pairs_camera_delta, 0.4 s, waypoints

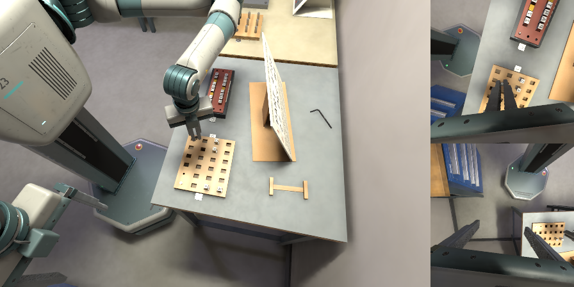R -268 191 443, 5 45 89, 37 -84 40, 128. L -66 -25 757, 5 45 89, 96 -26 8, 8. Base. Camera 1540, -5 -45 -89

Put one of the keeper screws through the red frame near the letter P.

R: position x=+0 y=+0 z=+0 | L: position x=+40 y=-90 z=+43 rotation rx=+0.2 ry=+0.0 rz=+0.0 grip=-8 | base forward=+0 left=+0 turn_left=+0.0
